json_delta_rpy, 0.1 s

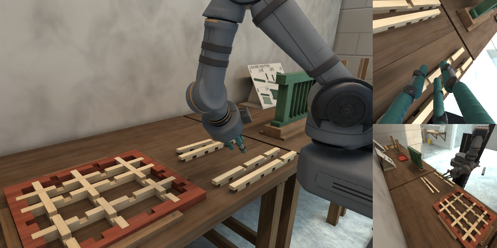R 386 59 89, 18 -73 -66, 16 -64 75, 31. Base. Camera -51 684 397, 70 -64 -31, -67 -74 1

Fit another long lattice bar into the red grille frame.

{"arm": {"position": {"x": -5.2, "y": -11.3, "z": -4.3}, "rotation": {"roll": 0.1, "pitch": 0.2, "yaw": -3.1}}}
